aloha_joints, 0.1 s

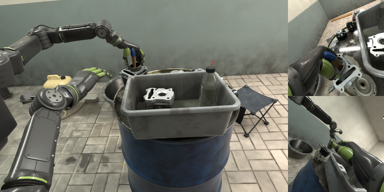R joints 80 11 -83 114 -145 35 -131, 346 234 209, 17 60 -79, 17 77 62, 14, tips 68 87 86, 29 112 119, 6 120 126, -19 113 120, -42 96 104. L joints 77 94 -74 96 77 -55 38, 454 561 146, 12 -14 -98, -88 -48 -4, 54, tips 14 -11 125, 21 -80 126, 3 -80 126, -12 -73 122, -28 -75 109. Torso joints 413. Camera 571 -315 549, -8 83 -56, 100 5 -8
[1.352, 1.646, -1.289, 1.675, 1.353, -0.961, 0.657, 0.56, 0.014, -0.011, 0.125, 0.021, -0.080, 0.126, 0.003, -0.080, 0.126, -0.012, -0.073, 0.122, -0.028, -0.075, 0.109, 1.400, 0.185, -1.447, 1.994, -2.538, 0.614, -2.295, 0.14, 0.068, 0.087, 0.086, 0.029, 0.112, 0.119, 0.006, 0.120, 0.126, -0.019, 0.113, 0.120, -0.042, 0.096, 0.104, 0.413]

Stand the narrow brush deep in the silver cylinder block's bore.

[1.356, 1.621, -1.277, 1.636, 1.362, -0.975, 0.633, 0.40, 0.017, -0.042, 0.118, 0.020, -0.062, 0.123, 0.005, -0.068, 0.123, -0.012, -0.073, 0.122, -0.028, -0.075, 0.109, 1.399, 0.185, -1.447, 1.997, -2.540, 0.616, -2.294, 0.14, 0.069, 0.088, 0.087, 0.029, 0.111, 0.119, 0.006, 0.120, 0.126, -0.019, 0.113, 0.120, -0.042, 0.096, 0.104, 0.413]
